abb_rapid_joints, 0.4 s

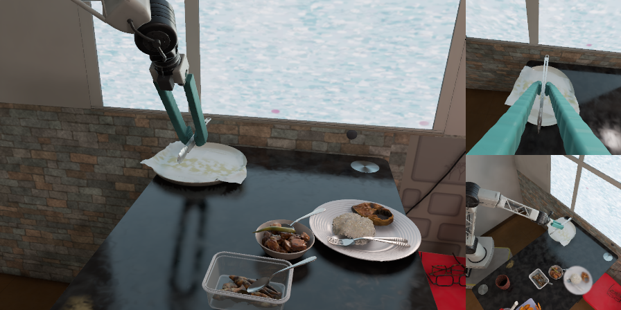R joints -5 19 107 42 32 -70, 946 222 867, 42 39 -82, 68 -73 0, 12. Torso joints 192. Camera 391 -792 1324, 52 75 -41, 83 -56 1
MoveAbsJ [-4.9,18.9,107.0,41.5,32.4,-69.7], vmax, fine, tool0;
g_MoveTo 12.1;
Set_torso [191.5];

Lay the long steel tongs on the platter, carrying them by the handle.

MoveAbsJ [-5.5,22.4,107.9,50.2,28.2,-78.1], vmax, fine, tool0;
g_MoveTo 6.4;
